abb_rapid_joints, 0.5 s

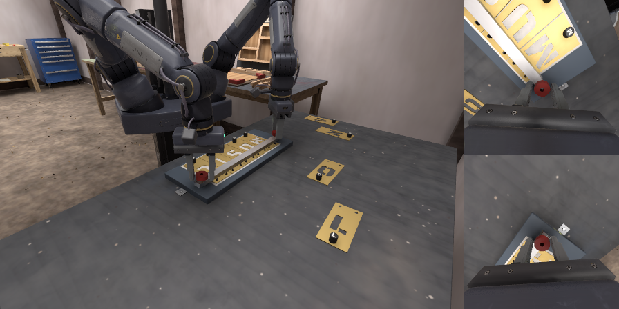R joints 0 59 19 72 -41 62 -118, 577 -99 48, 0 0 -100, -46 -89 0, 38. L joints 13 37 12 106 -41 45 97, 452 232 46, 0 1 -100, -93 38 0, 38. Torso joints 541. Base. Camera 1036 -268 372, -77 42 -48, 48 88 0
T_ROB_R: MoveAbsJ [-0.4,58.8,19.3,72.4,-41.5,62.1,-117.8], vmax, fine, tool0;
T_ROB_R: g_MoveTo 38.0;
T_ROB_L: MoveAbsJ [12.6,36.6,12.4,106.2,-41.3,44.8,96.9], vmax, fine, tool0;
T_ROB_L: g_MoveTo 38.0;
Set_torso [541.5];
Set_base [0.0,0.0,0.0];

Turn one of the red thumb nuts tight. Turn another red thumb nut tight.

T_ROB_R: MoveAbsJ [3.7,60.2,26.8,72.5,-48.2,65.0,-158.0], vmax, fine, tool0;
T_ROB_R: g_MoveTo 24.0;
T_ROB_L: MoveAbsJ [6.4,36.1,4.4,106.0,-35.1,42.5,132.1], vmax, fine, tool0;
T_ROB_L: g_MoveTo 24.0;
